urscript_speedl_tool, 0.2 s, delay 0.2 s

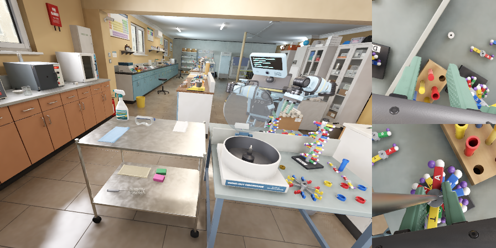R 795 428 1252, 51 84 -19, -36 1 -93, 22. L 724 310 1046, -25 97 -6, -25 -1 97, 36. Base. Camera 618, 2 40 92, 100 -6 0

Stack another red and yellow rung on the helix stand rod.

speedl(in_tool([0.001, 0.000, -0.002, 0.00, 0.00, 0.00]), a=5) # right
rq_move(171) # right
speedl(in_tool([0.000, 0.000, 0.000, 0.00, 0.00, 0.00]), a=5) # left
rq_move(172) # left
set_base([0.000, 0.000, 0.00])
